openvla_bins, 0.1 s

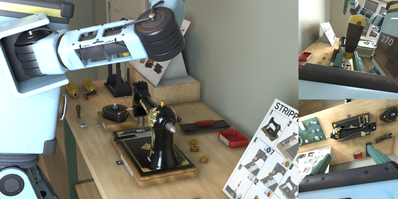R 44 -182 1292, 1 93 36, -33 -33 88, 110. L -86 -169 1618, 23 41 -88, -97 10 -21, 26. Base. Camera 696, 0 -94 -35

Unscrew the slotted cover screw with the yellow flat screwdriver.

128 128 128 128 128 128 255 128 128 128 128 128 128 1 125 137 128
